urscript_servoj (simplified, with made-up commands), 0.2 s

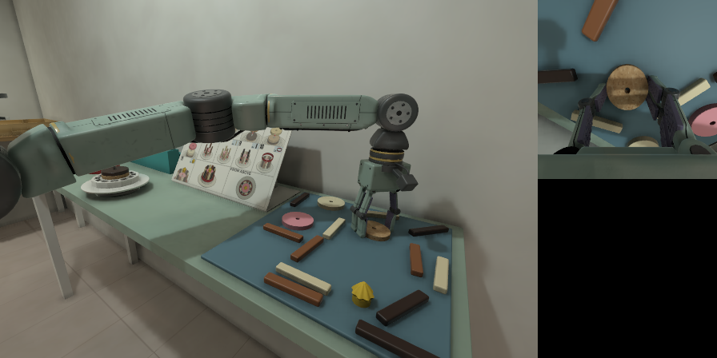R joints 24 102 97 56 77 91 70, 628 -526 25, 0 0 -100, -50 87 0, 62. Torso joints 619. Base. Camera 82 -474 295, 89 33 -32, 35 -94 2
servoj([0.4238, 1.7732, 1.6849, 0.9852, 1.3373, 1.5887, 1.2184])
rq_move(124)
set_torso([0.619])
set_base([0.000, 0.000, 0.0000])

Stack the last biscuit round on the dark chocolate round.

servoj([0.4110, 1.7941, 1.6730, 0.9996, 1.3261, 1.6062, 1.2143])
rq_move(130)
